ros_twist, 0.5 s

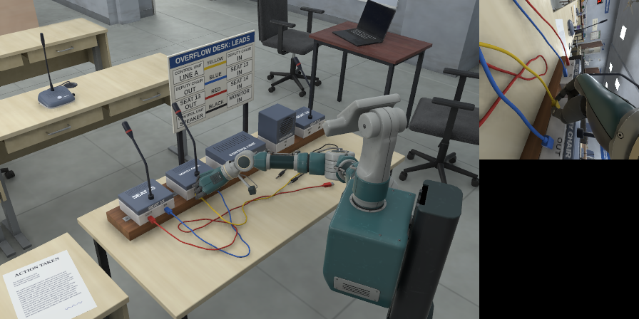R 664 -320 66, 61 -17 -77, 38 92 9, 7, tips 16 32 124, 16 62 126, 6 45 63, -10 43 56, -22 42 51. Base. Camera -28 891 1128, 34 -77 -55, -91 -41 0

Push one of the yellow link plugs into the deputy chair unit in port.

twist: {linear: {x: 0.000, y: -0.001, z: 0.000}, angular: {x: 0.00, y: 0.00, z: 0.00}}
gripper: {position: 0.010}
thumb: {thumb_x: -0.003, thumb_y: -0.007, thumb_z: 0.000}
index: {index_x: -0.002, index_y: 0.004, index_z: 0.000}
middle: {middle_x: 0.000, middle_y: -0.004, middle_z: 0.019}
ring: {ring_x: 0.001, ring_y: -0.005, ring_z: 0.016}
little: {little_x: -0.001, little_y: -0.002, little_z: 0.010}
cmd_vel: {linear: {x: 0.000, y: 0.000}, angular: {z: 0.000}}
